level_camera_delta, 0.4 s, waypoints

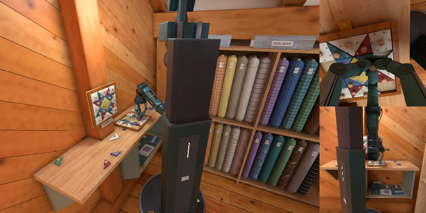R -146 561 1085, 0 100 0, 43 0 -90, 9, tips 0 -13 151, 11 6 151, -11 6 151. Base. Camera 635, 0 42 91, 100 -1 0

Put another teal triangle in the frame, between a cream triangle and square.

R513505485500483501491t500506497i490495494m509495494 B500500500
